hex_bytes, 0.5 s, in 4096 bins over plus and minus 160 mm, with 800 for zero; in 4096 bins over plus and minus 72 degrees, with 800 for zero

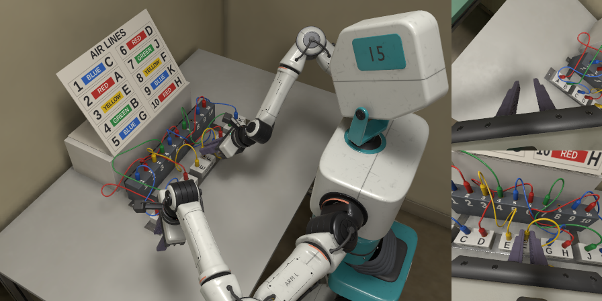R -61 1097 1059, -65 67 36, 49 0 87, 13. L -165 1016 650, -30 94 17, -24 -25 94, 36. Base. Camera 1173, 1 72 69, 100 -1 0

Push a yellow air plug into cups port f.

7877F7869800800800FFC800800800800800800B8F800800800
